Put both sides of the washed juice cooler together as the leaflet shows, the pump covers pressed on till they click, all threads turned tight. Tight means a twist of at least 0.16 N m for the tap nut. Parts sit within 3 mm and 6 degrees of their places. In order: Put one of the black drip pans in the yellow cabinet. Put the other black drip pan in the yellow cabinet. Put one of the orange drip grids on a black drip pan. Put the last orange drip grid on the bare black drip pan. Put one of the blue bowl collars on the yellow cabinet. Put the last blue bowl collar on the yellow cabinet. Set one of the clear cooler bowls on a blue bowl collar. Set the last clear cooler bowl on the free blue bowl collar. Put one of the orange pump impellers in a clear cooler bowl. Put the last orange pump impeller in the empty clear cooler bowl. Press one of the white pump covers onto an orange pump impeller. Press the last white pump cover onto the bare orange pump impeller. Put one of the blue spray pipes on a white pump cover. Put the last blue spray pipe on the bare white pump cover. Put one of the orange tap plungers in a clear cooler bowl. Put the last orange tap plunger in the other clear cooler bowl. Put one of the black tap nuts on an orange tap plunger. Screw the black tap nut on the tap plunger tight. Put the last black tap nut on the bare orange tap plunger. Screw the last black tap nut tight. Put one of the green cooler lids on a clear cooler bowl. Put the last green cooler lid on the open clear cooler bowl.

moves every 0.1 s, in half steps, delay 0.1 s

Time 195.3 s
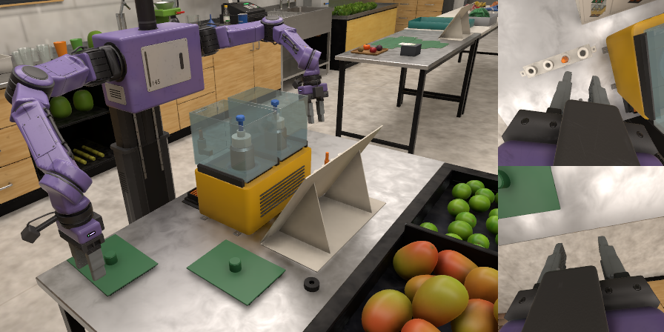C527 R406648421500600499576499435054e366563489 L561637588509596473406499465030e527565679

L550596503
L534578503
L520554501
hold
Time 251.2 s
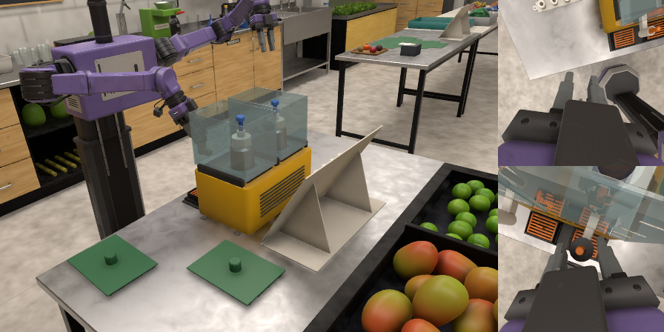C527 R458627551549587496492500400049e356570516 L519577641512596473409500459025e472567716

hold
R500500500500496500500
hold
hold
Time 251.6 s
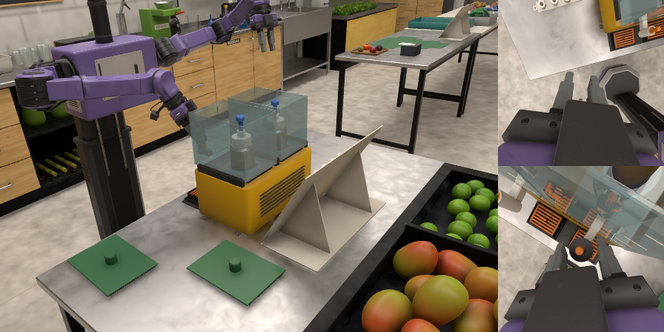C527 R458627551550587500501500400049e355571516 L519577641512596473409500459025e472567716

hold
R500500500500524500460
R500500500500550500460
R500500500500582500460e549458529
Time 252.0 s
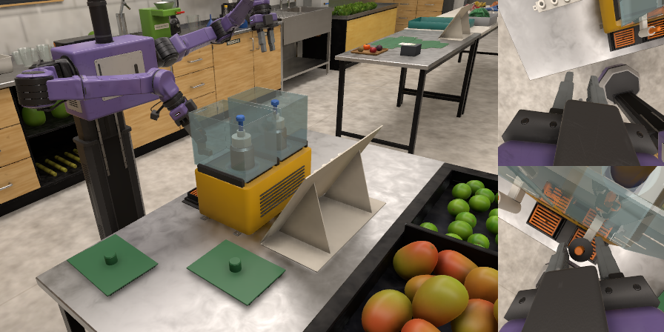C527 R458627551549587496492500400037e356570517 L519577641512596473409500459025e472567716

R500500497500606500490
R498500496500620500490e581440559
R497502495500626500490
R495502496500628500500e593444585
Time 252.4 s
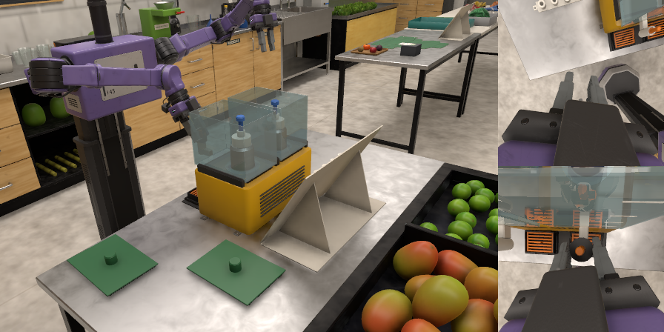C527 R458627551538587469438500422036e367561524 L519577641512596473409500459025e472567716

R495502496498626499500
R497500497498610499500
R498500499498590499500e561476574
R498500499498558499500
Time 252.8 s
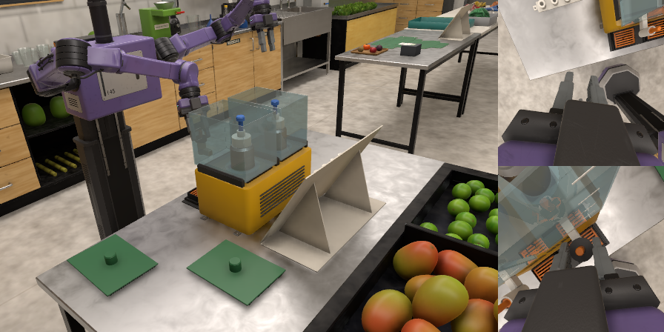C527 R458627550514587453404500472036e380553537 L519577641512596473409500459025e472567716

hold
hold
R498500499500504500500
hold
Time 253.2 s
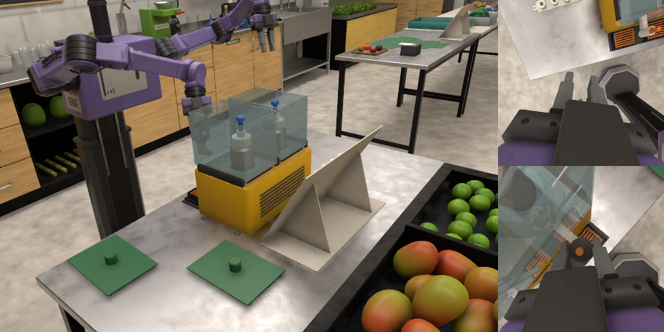C527 R457627550508587451401500486036e382553540 L519577641512596473409500459025e472567716

R500500500
R500500500500496500513
R500500500500476500500
R502500501500450500500e470514458
R503500500500418500500
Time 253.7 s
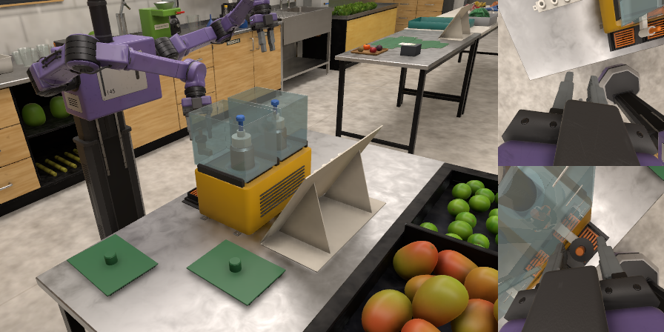C527 R458627550510587451402500480049e381553538 L519577641512596473409500459025e472567716

R502500501500396500500e428542415
R502500501500382500500
R502500504500376500500e409562413
R503498503498374499500
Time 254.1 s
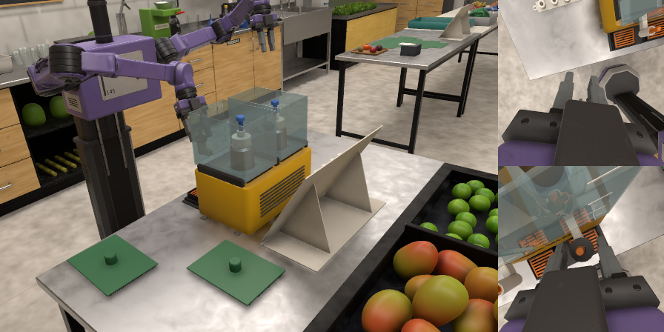C527 R458627551533587464426500432049e369560525 L519577641512596473409500459025e472567716

R503498503498374499500e413568436
R502498501500390497500
R499498502500410497500
R500498500500442497500
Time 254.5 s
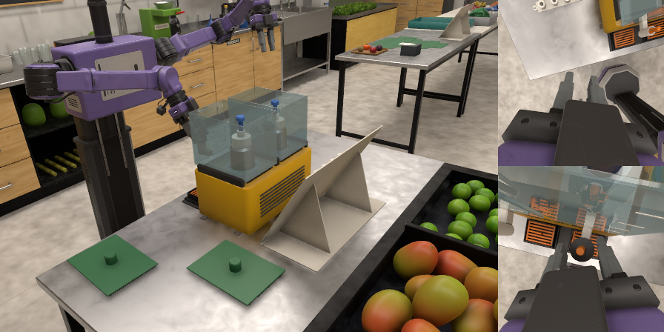C527 R458627551548587491482500402049e357569517 L519577641512596473409500459025e472567716

hold
R502500501
hold
hold
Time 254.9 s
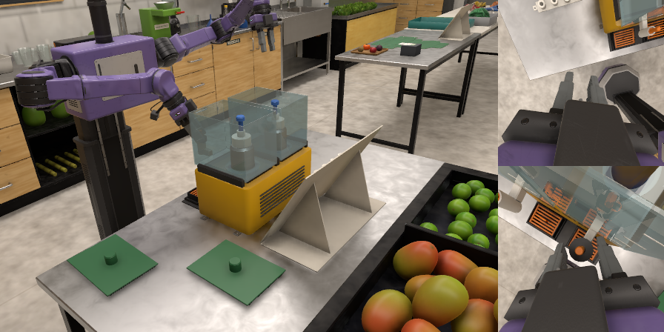C527 R458627551550587500501500400049e355571516 L519577641512596473409500459025e472567716

hold
R498500499502524501460e513496506
R498502499502550501460
R500500497502582501460
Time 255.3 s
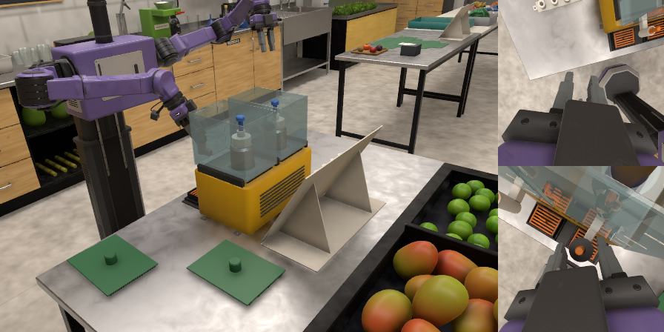C527 R458627551549587496491500400037e356570517 L519577641512596473409500459025e472567716

R498502496499604502490e564444542
R498502496500620500490
R498502496500626500490e590440573
R497502495500628500500
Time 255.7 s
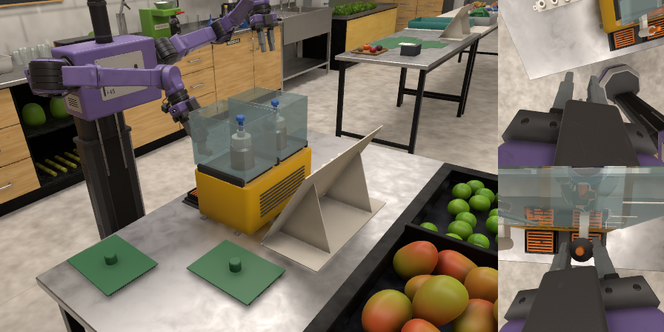C527 R458627551538587470438500422037e367561524 L519577641512596473409500459025e472567716

R495502496497626500500e592452592
R497502497497612500500
R497500497497590500500
R498500499498558499500
